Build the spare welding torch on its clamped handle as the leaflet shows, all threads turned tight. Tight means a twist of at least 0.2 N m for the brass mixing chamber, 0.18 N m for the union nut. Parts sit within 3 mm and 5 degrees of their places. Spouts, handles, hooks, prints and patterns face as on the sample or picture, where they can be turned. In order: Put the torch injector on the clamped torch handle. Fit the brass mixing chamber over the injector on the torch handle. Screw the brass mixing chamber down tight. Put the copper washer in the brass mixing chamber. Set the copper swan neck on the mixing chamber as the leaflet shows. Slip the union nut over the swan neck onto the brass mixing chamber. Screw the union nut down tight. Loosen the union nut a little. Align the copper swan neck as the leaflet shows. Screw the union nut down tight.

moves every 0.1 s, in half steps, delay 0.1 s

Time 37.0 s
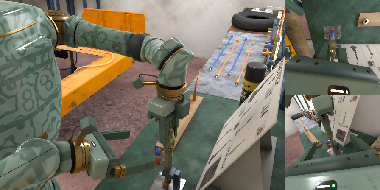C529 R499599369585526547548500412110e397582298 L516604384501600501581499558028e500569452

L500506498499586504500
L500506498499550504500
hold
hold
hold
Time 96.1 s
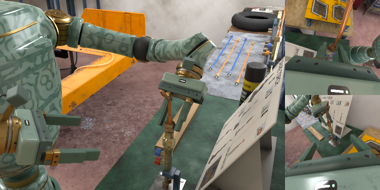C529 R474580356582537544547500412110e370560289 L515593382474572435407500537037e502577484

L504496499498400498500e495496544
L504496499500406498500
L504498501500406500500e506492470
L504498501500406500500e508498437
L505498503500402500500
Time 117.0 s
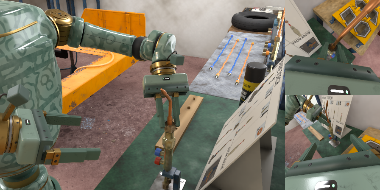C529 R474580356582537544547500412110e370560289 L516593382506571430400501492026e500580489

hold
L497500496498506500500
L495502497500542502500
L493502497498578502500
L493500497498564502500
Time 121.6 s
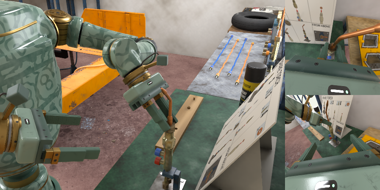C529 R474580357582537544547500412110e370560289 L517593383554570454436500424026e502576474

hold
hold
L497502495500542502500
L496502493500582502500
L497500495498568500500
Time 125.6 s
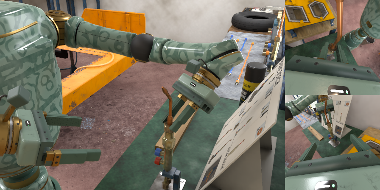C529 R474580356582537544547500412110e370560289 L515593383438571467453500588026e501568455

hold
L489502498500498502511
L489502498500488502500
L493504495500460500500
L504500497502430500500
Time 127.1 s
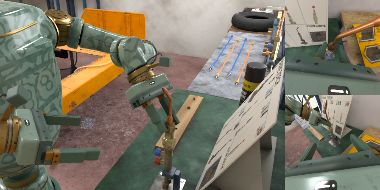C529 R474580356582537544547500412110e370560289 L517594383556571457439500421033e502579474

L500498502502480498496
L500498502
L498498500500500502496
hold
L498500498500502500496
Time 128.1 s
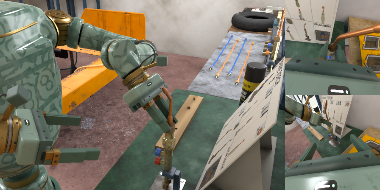C529 R474580356582537544547500412110e370560289 L517594383557571458440500420026e502578472

hold
hold
hold
L497500496500542502500
L495500495500582502500
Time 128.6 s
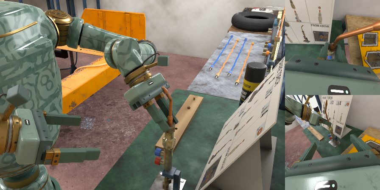C529 R474580356582537544547500412110e370560289 L517594383548571448427501432026e501579479

L497498496498566500500
L497498496498526500500
L499498496498506500500
hold
hold
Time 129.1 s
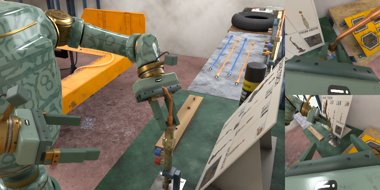C529 R474580356582537544547500412110e370560289 L516594383530571436410501457026e501580486

L497500495498542502500
L493500495498582502500
L495500497498566500500
L497498496498528500500
hold
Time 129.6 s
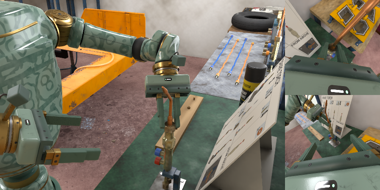C529 R474580356582537544547500412110e370560289 L516594382502571430400500497026e500580488

hold
L497498496498504500511
hold
hold
hold
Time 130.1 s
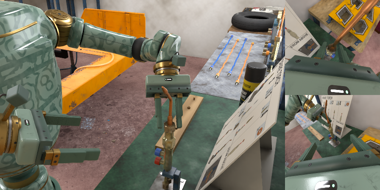C529 R474580356582537544547500412110e370560289 L515594382501571429400500499037e500580488

L500500502500500500513
L500492510
L498478523500500500510
L500462531502508500500
L505450534506516499500
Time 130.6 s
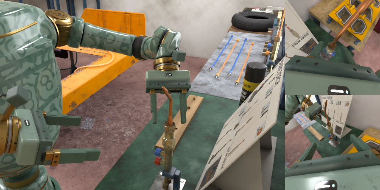C529 R474580356582537544547500412110e370560289 L515591385500571429400500499060e500579490

L510440529512530498500
L515436522516542497500
L515436515514546497500
L513442514514542497500
L509456513512532498500
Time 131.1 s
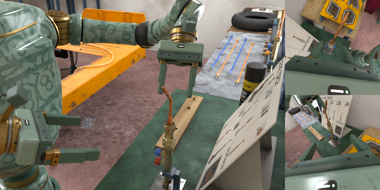C529 R474580356582537544547500412110e370560289 L519573392479580443407501536060e504563483

L506470509508522498500
L503484505504512499500
L500494502
hold
hold
L496518493496514503480
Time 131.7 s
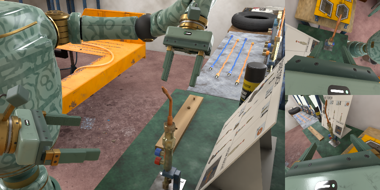C529 R474580356582537544547500412110e370560289 L520569393474582449411500546060e505558479

L497540484493530505500
L498558478490544510500
L495564475486552513500
L493562475486550511500
L492556479489542508497
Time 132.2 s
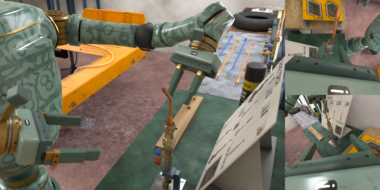C529 R474580356582537544547500412110e370560289 L520582388449574456434499575040e504565463

L486546482495526505500
L483534485498512500500
L482526489
L482518491
L489512494
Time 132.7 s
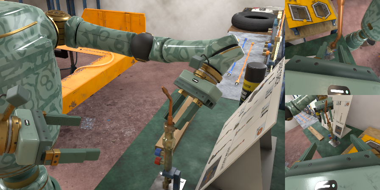C529 R474580356582537544547500412110e370560289 L516592384440571464448500586037e502568457

L496504499500500500463
L500498500
hold
hold
L500498500500494500500
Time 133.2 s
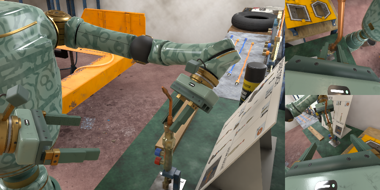C529 R474580356582537544547500412110e370560289 L515593383440571464448500586025e501570457

L502498498500468500500
L504498497500436500500
L505500497502410500500
L506500499502396500500
L508500498502392500500
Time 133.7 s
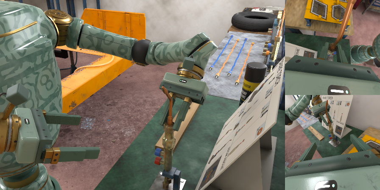C529 R473580357582537544547500412110e370560289 L515594382474571434407501538025e501581480

L506500501502394500500e492506561
L506500501502400500500
L504500501502404502500e503494485
L504500501502404502500e505498446
L502500502502400502500
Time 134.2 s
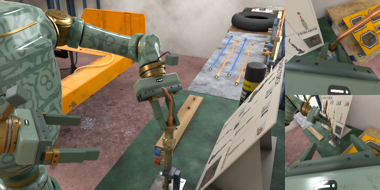C529 R474580356582537544547500412110e370560289 L517594382534571438412500452025e500581486

L500500502502406502500
L500500502502418502500
L498500502500440500500
L498498500500472500500
hold
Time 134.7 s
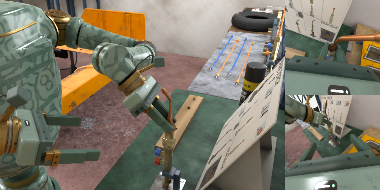C529 R474580356582537544547500412110e370560289 L518593383567570477468500405025e501575463

hold
hold
L498498500500500500510
L496498501500500500508
hold
L500500500
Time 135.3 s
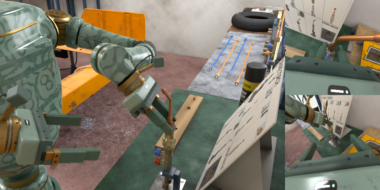C529 R474580356582537544547500412110e370560289 L517593383567570477468500405033e501575462

L500496500500510500500
L499488496500530500500
L497480495500548500500
L494474491500562502500
L492468489498572500500
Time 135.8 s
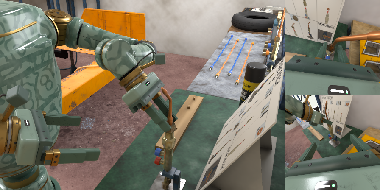C529 R474580356582537544547500412110e370560289 L517591382559571461444500417034e502577472

L487466488498572498500
L488468492500572500500e498506541
L489470494500572500500e497506527
L489470496498572500500e499500515
L487468498498572500500e502494500
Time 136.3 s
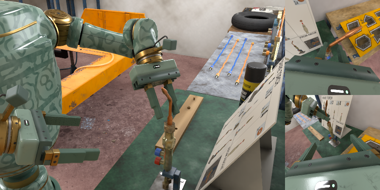C529 R474580356582537544547500412110e370560289 L514583380525571434406500465033e502578481

L485468499498574500500
L485470499498572498500
L488470500498568498500
L492468502500564500500
L500468498500548500500
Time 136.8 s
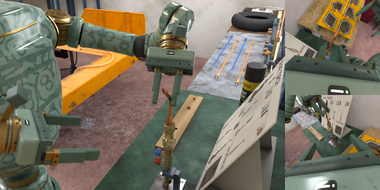C529 R474580356582537544547500412110e370560289 L511574380478570433405500531033e503574476

L509472492500522500500
L511480492
L505490497500500500500
L502498502500500500495
hold
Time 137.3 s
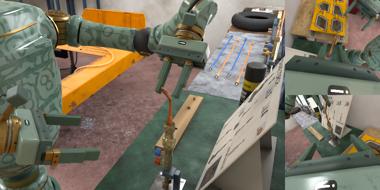C529 R474580356582537544547500412110e370560289 L513568379463571439414500552031e504567468

L498500500500498500495
hold
L498498500500500500495
hold
L500500500500500498495
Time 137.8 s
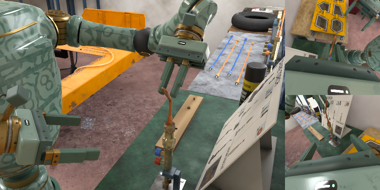C529 R474580356582537544547500412110e370560289 L513568379464571439414500551018e504567468

hold
L498498502500500500496
hold
L500498500500500500497
hold
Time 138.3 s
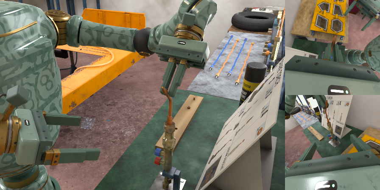C529 R474580356582537544547500412110e370560289 L513568379464571439414500551008e504567468

L500500500500496500500
L502498500500484500500
L502498500500480500500
L500498500
hold
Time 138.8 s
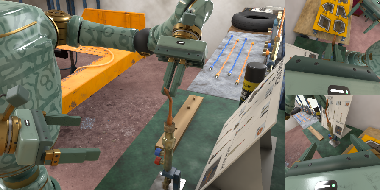C529 R474580356582537544547500412110e370560289 L513568378470571436409500543007e504568470

hold
L500498500500500500522
hold
hold
L498500500
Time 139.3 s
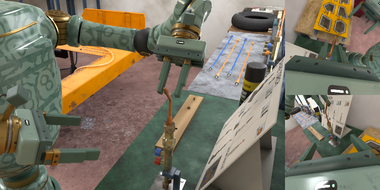C529 R474580356582537544547500412110e370560289 L513568378470571436409500542029e504568470

L495506503500498500504
L485518509500496500500
L484528511500484500500
L493532507500462500500
L505530503500444500500e492534540
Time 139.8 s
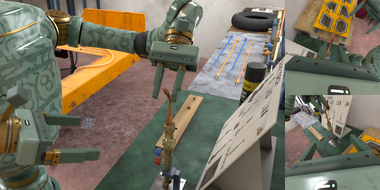C529 R474580356582537544547500412110e370560289 L511574380480571432404500528033e503573477

L510528500502436500500
L510528500502432500500
L511530502500430500500
L511530506500432500500
L511530506500432500500e501502484
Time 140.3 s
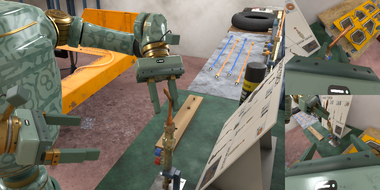C529 R474580356582537544547500412110e370560289 L514581380521571432404500471033e502576482

L509528506500432500500e502500467
L509528506502430500500
L508528509502432500500
L504530511500434500500
L504526511500440500500
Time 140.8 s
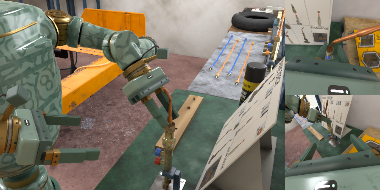C529 R474580356582537544547500412110e370560289 L517590382558570458441500419033e503575473

L502524508500454502500
L502526508501470504500
hold
hold
hold
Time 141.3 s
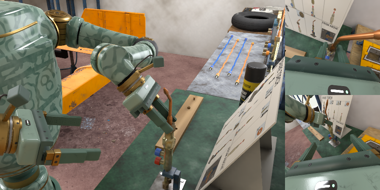C529 R474580356582537544547500412110e370560289 L518593383568570477468500405033e502573463

hold
L500500500500500500496
hold
L498500500500500500496
hold
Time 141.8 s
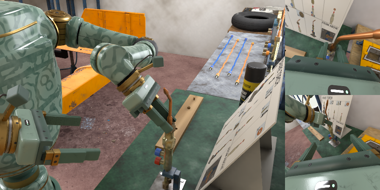C529 R474580356582537544547500412110e370560289 L518593383568570477468500405028e502573463

L498500500500500502496
hold
L498500500500500500500
hold
L498500498500500500496
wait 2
L500502498500532502500
L497502496500564502500
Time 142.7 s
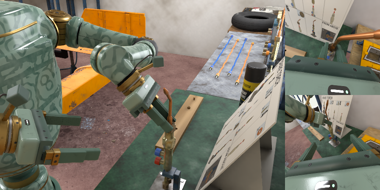C529 R474580356582537544547500412110e370560289 L517593383567570475465500406026e502575467

L497502496500584502500
L497502496500596502500
L495500497500596500500e492502583
L495500497500594500500
L495500497500594502500
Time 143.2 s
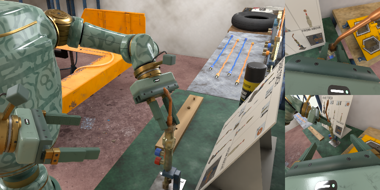C529 R474580356582537544547500412110e370560289 L516593383531571437410501456026e501579486

L496500499498596502500
L496500499498598502500
L496500499498604500500
L496500499496602501500
L496500501496588501500
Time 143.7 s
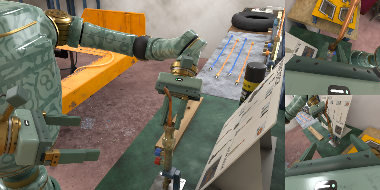C529 R474580356582537544547500412110e370560289 L515593383459572443418499558026e503574472

L498500500496568501500
L498500500496536499500
hold
hold
hold
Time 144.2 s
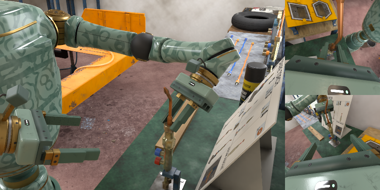C529 R474580356582537544547500412110e370560289 L515593383440571463446499584026e502568459

L500500500498504498511
hold
hold
L498498500498502500500
L501494504498502500513
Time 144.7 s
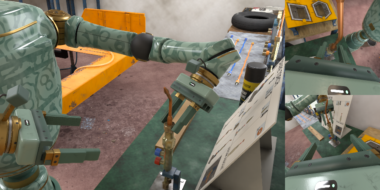C529 R474580356582537544547500412110e370560289 L515593383440571463447500585037e502568458

L512482510500500500500
L524468516502496500510
L524454520504486497500
L519444525507472493500
L509436527510458490500
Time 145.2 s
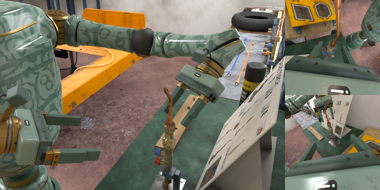C529 R474580356582537544547500412110e370560289 L519587386442572461444499583060e503564460

L503438524512450489500
L500442520511452492500
L500450518509460492500
L501464514507470495500
L500476510505480497500
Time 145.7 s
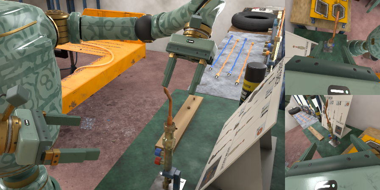C529 R474580356582537544547500412110e370560289 L520571392469580449415500552060e505557478

hold
hold
hold
hold
hold
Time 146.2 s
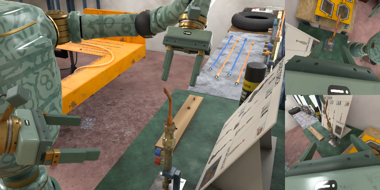C529 R474580356582537544547500412110e370560289 L521569393474582449410500544060e505555480

hold
hold
hold
hold
hold
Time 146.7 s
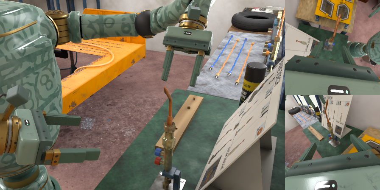C529 R474580356582537544547500412110e370560289 L521569393474582449411500545060e505555480

hold
hold
hold
hold
hold
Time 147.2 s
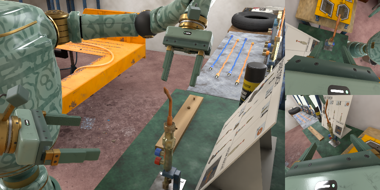C529 R474580356582537544547500412110e370560289 L520569393474582449411500545060e505555480

done
